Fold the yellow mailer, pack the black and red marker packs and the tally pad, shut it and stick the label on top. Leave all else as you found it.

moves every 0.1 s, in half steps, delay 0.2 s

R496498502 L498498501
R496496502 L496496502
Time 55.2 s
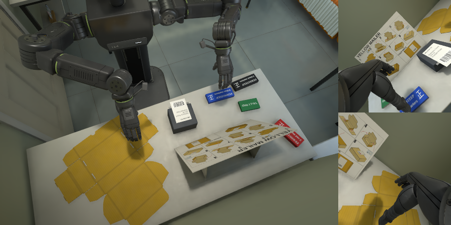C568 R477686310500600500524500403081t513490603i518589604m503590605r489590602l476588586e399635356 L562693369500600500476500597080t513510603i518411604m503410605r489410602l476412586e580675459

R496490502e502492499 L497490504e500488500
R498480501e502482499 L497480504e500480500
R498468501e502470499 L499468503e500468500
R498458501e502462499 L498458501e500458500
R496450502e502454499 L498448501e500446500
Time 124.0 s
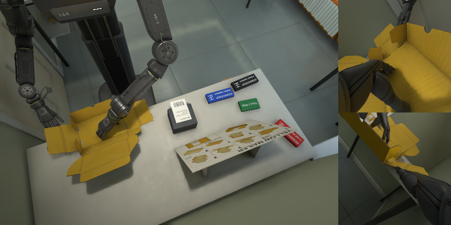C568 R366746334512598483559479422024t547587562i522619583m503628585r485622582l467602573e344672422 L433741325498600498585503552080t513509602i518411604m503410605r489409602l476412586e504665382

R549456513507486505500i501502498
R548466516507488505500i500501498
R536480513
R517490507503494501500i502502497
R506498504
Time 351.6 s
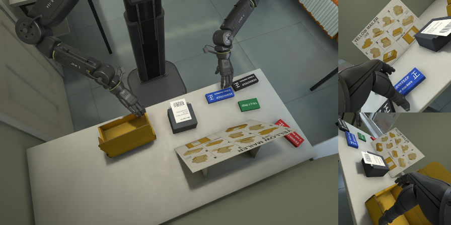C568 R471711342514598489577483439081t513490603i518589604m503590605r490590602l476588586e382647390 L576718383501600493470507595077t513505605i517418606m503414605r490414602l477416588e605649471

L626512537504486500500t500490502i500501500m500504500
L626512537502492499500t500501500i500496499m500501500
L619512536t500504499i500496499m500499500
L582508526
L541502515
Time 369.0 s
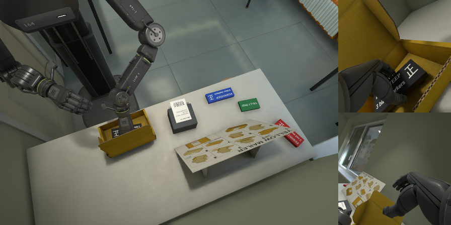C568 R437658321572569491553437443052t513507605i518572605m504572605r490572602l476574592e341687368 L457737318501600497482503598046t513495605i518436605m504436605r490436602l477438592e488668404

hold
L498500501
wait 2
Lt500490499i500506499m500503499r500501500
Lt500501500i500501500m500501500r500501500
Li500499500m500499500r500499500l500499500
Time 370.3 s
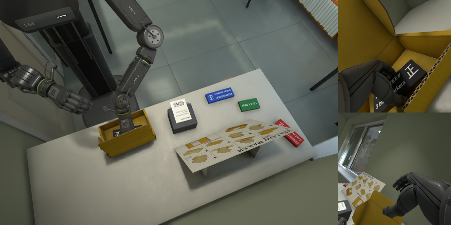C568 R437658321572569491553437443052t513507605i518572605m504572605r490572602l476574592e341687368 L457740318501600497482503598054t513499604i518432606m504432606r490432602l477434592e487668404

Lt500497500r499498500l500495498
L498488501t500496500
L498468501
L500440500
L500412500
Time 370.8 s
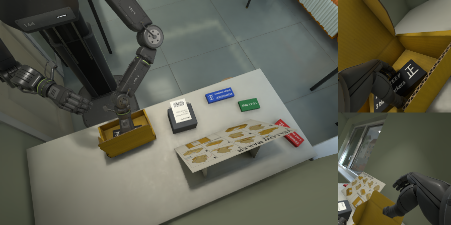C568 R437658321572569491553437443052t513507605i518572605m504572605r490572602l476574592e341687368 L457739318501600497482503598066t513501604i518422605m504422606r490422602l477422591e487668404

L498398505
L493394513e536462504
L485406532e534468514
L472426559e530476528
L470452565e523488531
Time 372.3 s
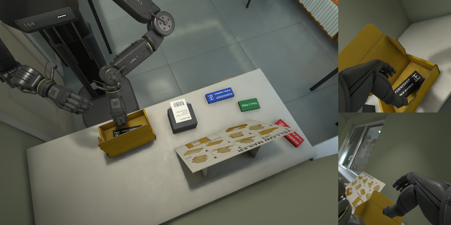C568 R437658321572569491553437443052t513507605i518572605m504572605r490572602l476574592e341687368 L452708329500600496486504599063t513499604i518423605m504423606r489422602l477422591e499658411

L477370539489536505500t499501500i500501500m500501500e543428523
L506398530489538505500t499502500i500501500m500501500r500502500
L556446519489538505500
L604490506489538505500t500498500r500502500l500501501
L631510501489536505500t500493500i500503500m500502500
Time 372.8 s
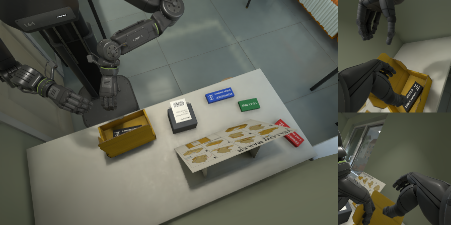C568 R437658321572569491553437443052t513507605i518572605m504572605r490572602l476574592e341687368 L449680337494599487515514598059t512496605i518425605m504425605r489424602l477423591e511640420

L640516497488536506500t500499500i500501500m500501500r500502500l500502501
L641516496487534505500t500493500i500504500m500503500
L640514494487534505500t500501500i500501500m500502500
L638514493487534505500t500502500r500501500l500501500
L634514495487530505500
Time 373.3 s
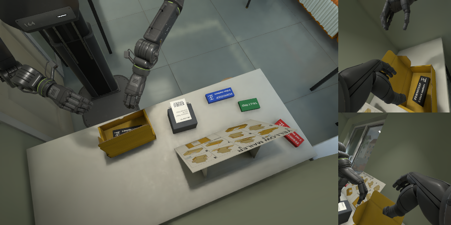C568 R438658322572569491553437443052t513507605i518572605m504572605r490572602l476574592e341687368 L477683337486597482541522589050t513491605i518428605m504427605r489427602l477425592e515628434

L630514495488522504500
L631514497494512501500
L631516497497506499500
L606512498
L562508498
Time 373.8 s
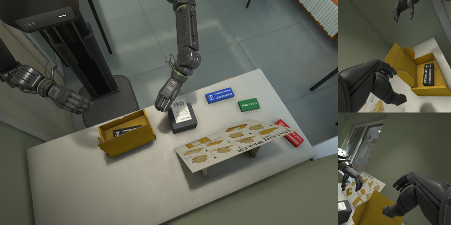C568 R438658322572569491553437443052t513507605i518572605m504572605r490572602l476574592e341687368 L504686335480596479554529579053t512493605i518428605m504428605r489427602l477426592e514632431

hold
hold
hold
hold
L498496501
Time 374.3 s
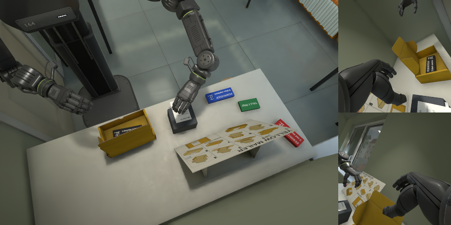C568 R438658321572569491553437443052t513507605i518572605m504572605r490572602l476574592e341687368 L519688334480595478555529578053t512494605i518428605m504428605r489427602l477426592e513635426

R498498501e506506495 Le504498498
Re509512491 Le504502500
R496496502e513520487 Le504510503
Re518526482 Le504520504
Re522532478 L496496502e504524504
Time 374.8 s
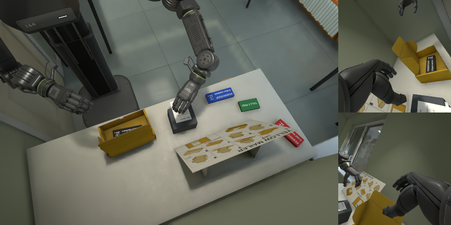C568 R438658322572569491553437443052t513507605i518572605m504572605r490572602l476574592e342689367 L519688334480596479555529578053t512494605i518428605m504428605r489427602l477426592e513636426

Re525536474 Le504528504
Re527536473 Le504530504
Re528536470 Le504534504
Re529536469 Le504534503
Re528534470 Le504534503
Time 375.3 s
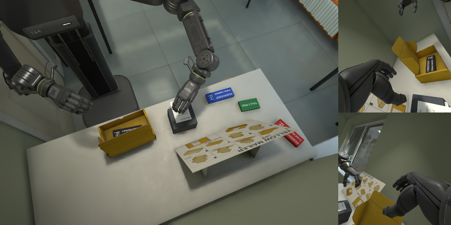C568 R437658322572569491553437443052t513507605i518572605m504572605r490572602l476574592e345695363 L519687334480596479555529578053t512494605i518428605m504428605r489427602l477426592e514640428

Re527530473 Le503532501
Re523524475 Le502528499
R496500502e519520479 L496500502e502524499
Re512516485 Le501518497
hold
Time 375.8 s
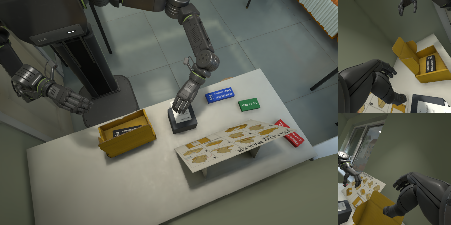C568 R438658322572569491553437443052t513507605i518572605m504572605r490572602l476574592e352703356 L519687334480596479555529578053t512494605i518428605m504428605r489427602l477426592e515648429

hold
hold
hold
B501503500
B502508500
R500500500 B505515500
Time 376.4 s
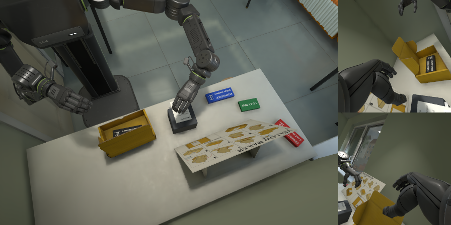C568 R437658322572569491553437443052t513507605i518572605m504572605r490572602l476574592e353704355 L519687335480596479555529578053t512494605i518428605m504428605r489427602l477426592e515649429

B507522500
B509530500
B510536500
B512541500
B514546501
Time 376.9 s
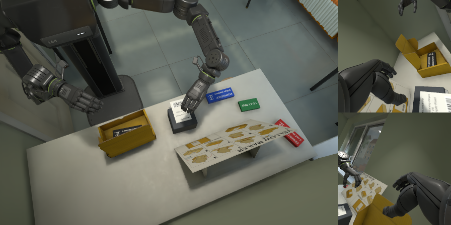C568 R451658322572569491553437443052t513507605i518572605m504572605r490572602l476574592e366704357 L532687335480596479555529578053t512494605i518428605m504428605r489427602l477426592e529649430

B515552501
B517556500
B518559500
B518562501
B518564501
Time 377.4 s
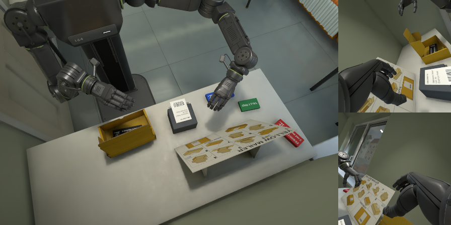C568 R476658325572569491553437443052t513507605i518572605m504572605r490572602l476574592e388704358 L557687338480596479555529578053t512494605i518428605m504428605r489427602l477426592e550649432

B519565500
B520566500
B520566500
B519564501
B518562501
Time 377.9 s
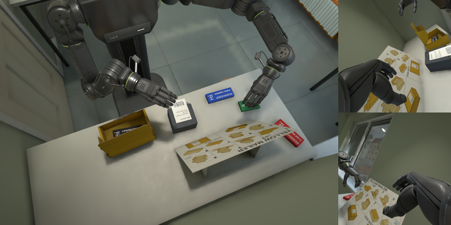C568 R512658328572569491553437444052t513507605i518572605m504572605r490572602l476574592e423704361 L593688341480596479555529578053t512494605i518428605m504428605r489427602l477426592e585649436

B518560500
B517556500
B516552500
R496500500 B514547501
B512543500
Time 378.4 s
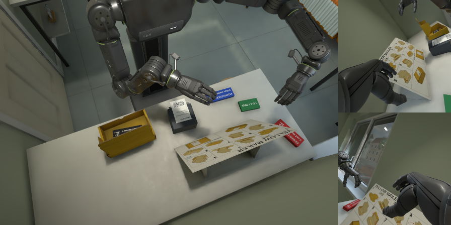C568 R545658331572569491553437444052t513507605i518572605m504572605r490572602l476574592e457704364 L626688344480596478555529578053t512494605i518428605m504428605r489427602l477426592e619649439

B511537500
B509530500
B507523501
B505517500
B503510500
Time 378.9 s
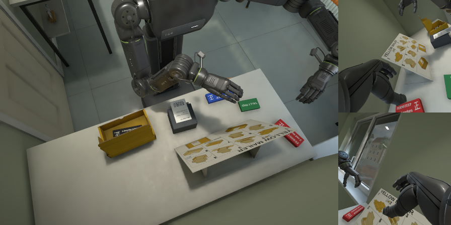C568 R567658333572569491554437444052t513507605i518572605m504572605r490572602l476574592e481704367 L648688347480596479555529579053t512494605i518428605m504428605r489427602l477426592e643649441

hold
hold
hold
hold
hold
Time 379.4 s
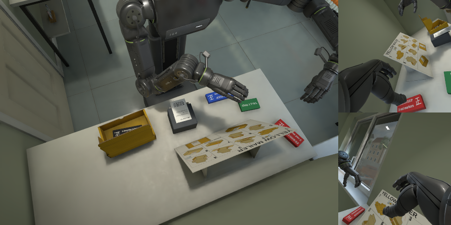C568 R568658333572569491553437444052t513507605i518572605m504572605r490572602l476574592e484704367 L649687347480596478555529579053t512494605i518428605m504428605r489427602l477426592e646649442

hold
hold
hold
L490510471495504485500t500502500i500498500m500498500r500498500l501500500
L486524442492508471500t500503500i500497500m500497500r500497500l501499500
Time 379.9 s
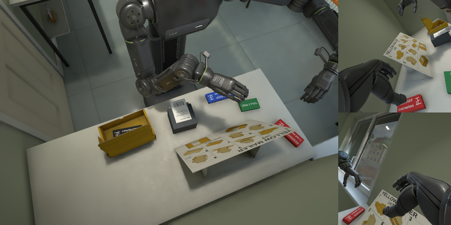C568 R569658333572569491553437444052t513507605i518572605m504572605r490572602l476574592e484704367 L650688347480596478555529579053t512494605i518428605m504428605r489427602l477426592e646649442

L488544428488512459500t500505500i500495500m500494500r500495500l500497499
L493554432487512457500t500503500i500497500m500497500r500497500l499497499
L502568445486512455500t500506500i500494500m500494500r500494500l499494498
L510578457486512455500t500503500i500497500m500497500r500497500l499495498
L515584463487512453500t500506500i500494500m500494500r500494500l500494497
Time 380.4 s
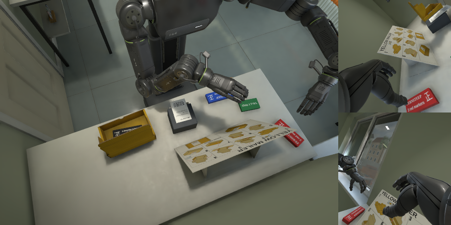C568 R569658333572569491553437444052t513507605i518572605m504572605r490572602l476574592e484704367 L649697334503596472567519572064t512499605i518422606m504422605r489422603l477423591e644654432

L515588463487512457500t500503500i500497500m500497500r500497500
L519594459489510465500t500504500i500497500m500496500r500496500l500495498e477540451
L519596459493506477500m500498500l499495498
L516570470i500499500
L506536486
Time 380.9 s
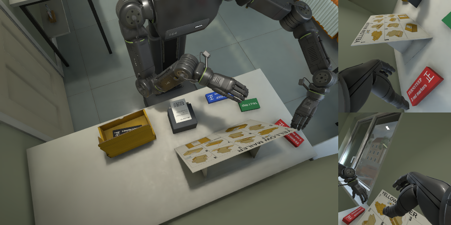C568 R569658333572569491553437444052t513507605i518572605m504572605r490572602l476574592e484704367 L654715325525589463575506565077t512505605i518416606m503416605r489416603l477418589e641660426

hold
hold
hold
L496530497
L494562496
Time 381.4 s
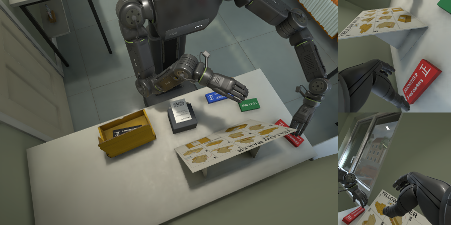C568 R569658334572569491553437444052t513507605i518572605m504572605r490572602l476574592e484704367 L655722322528588462576504565078t512506605i518415606m503416605r489415603l477416588e638664420

L493582495
L494580496
L495564498
L494550501
L496528502
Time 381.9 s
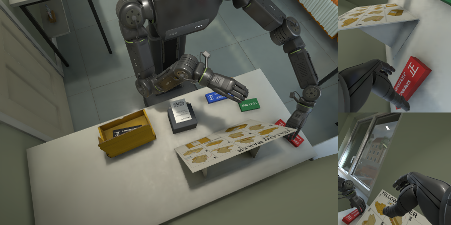C568 R569658333572569491553437444052t513507605i518572605m504572605r490572602l476574592e484704367 L655737321528588462576504565078t512506605i518416606m503416605r489415603l477416588e632672414

hold
hold
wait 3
L496496502
hold
L496496502
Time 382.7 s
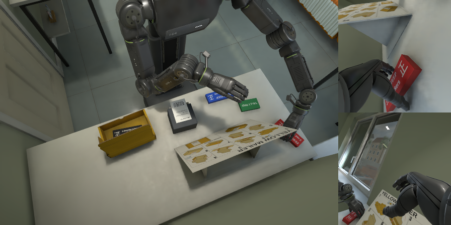C568 R569658333572569491553437444052t513507605i518572605m504572605r490572602l476574592e484704367 L655741321528588462576504565078t512506605i518416606m503416605r489415603l477416588e630674413

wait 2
Lt500496500i500504500m500505500r500504500l500504502
hold
Lt500496500i500504500m500505500r500504500l500504502
Lt500497500i500503500m500505500r500504500l500504502
Lt500497500i500504500m500505500l500504502
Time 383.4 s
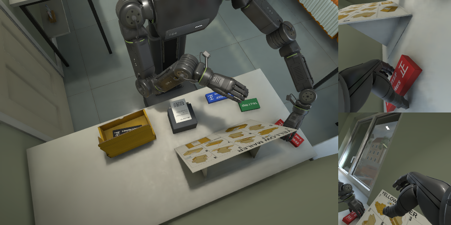C568 R569658333572569491553437444052t513507605i518572605m504572605r490572602l476574592e484704367 L654740321528588462576504565070t512502605i518420606m503420605r489418603l477419589e631674413

Lt500497500m500505500r500504500l500504502
Lt500497500i500503500m500505500r500504500l500505501
Lt500497500i500503500m500505500r500504500l500505501
Lt500497500i500504500m500505500r500504500l500505500
Lt500497500m500505500r500504500l500504500
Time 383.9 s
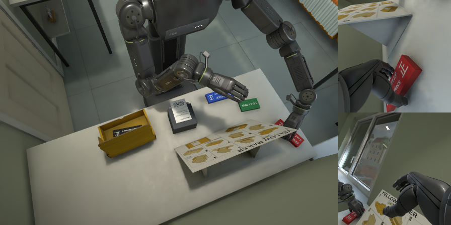C568 R569658333572569491553437444052t513507605i518572605m504572605r490572602l476574592e484704367 L654740321528588462576504565059t512498605i518425606m504427605r489424603l477426592e631674413

Lt500497500i500504500m500505500r500504500l500504500
Lt500497500i500504500m500505500r500505500l500504500
Lt500502500i500504500m500499500r500505500l500504500
Li500504500m500499500r500505500l500504500
Li500505500r500505500l500504500
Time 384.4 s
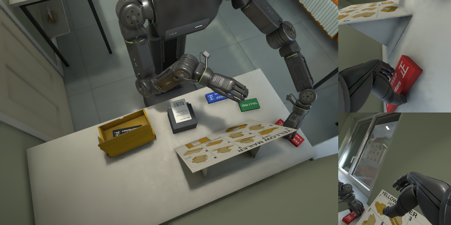C568 R569658333572569491553437444052t513507605i518572605m504572605r490572602l476574592e484704367 L654740321528588462576504565051t513495605i518431606m504433606r489431603l477434592e631674413

Li500505500r500505500l500504500
Lt500501500i500505500r500506500l500504500
Lt501494500i500502499m500502499r500502500l500499500
Lt501485500i500504499m500504499
Lt501479499i500507499m500505499r500499500
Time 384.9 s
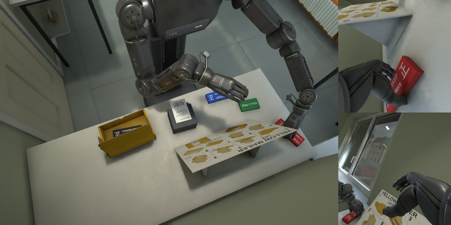C568 R569658333572569491553437444052t513507605i518572605m504572605r490572602l476574592e484704367 L654740321528588462576504565052t512498605i518436606m504432605r489439603l477440592e631674413

Lt500482499i500509499r500501499
Lt500482498i500512498m500506499r500504499l500502500
Li499513498r500505499
Lr501503499
Lt500482498
hold
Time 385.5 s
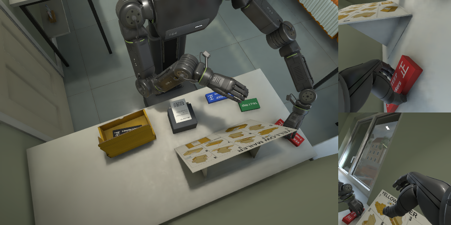C568 R569658333572569491553437444052t513507605i518572605m504572605r490572602l476574592e484704367 L654740321528588462576504565046t513494605i518436605m503435605r489439602l477439592e631674413

L498490501
L498480501
L498458501
L496432502e529464521
L496408502e536452527
L496394502e536446527
L496388502e531448522
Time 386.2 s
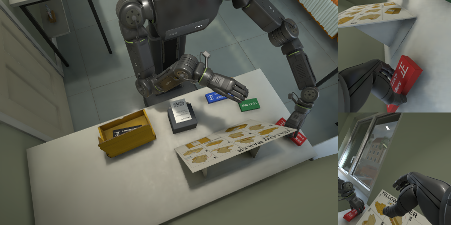C568 R569658333572569491553437444052t513507605i518572605m504572605r490572602l476574592e484704367 L654735321528588462576504565046t513494605i517436605m503435605r490439602l477439592e633671415

L496386502e526450520
L496406502i500511498r500501500e518460513
L496442502
hold
hold
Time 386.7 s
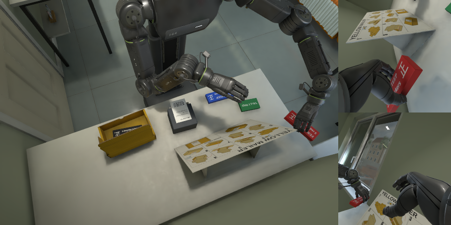C568 R569658333572569491553437444052t513507605i518572605m504572605r490572602l476574592e484704367 L654712321529588462576503565046t513494605i517436605m503435605r490439602l477439592e640660421

hold
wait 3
L496500502
hold
hold
hold
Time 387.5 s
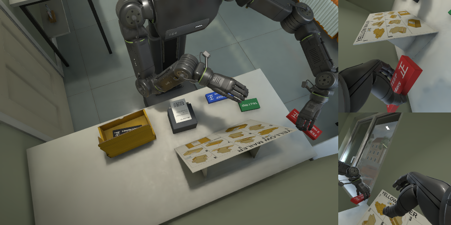C568 R569658333572569491553437444052t513507605i518572605m504572605r490572602l476574592e484704367 L654709321528588462576504565046t512494605i518436605m503435605r490439602l477439592e641658422

L477482530494494505500
L456468558488486511500
L438456581483480515500
L432452586480478519500
L432448582481478521500
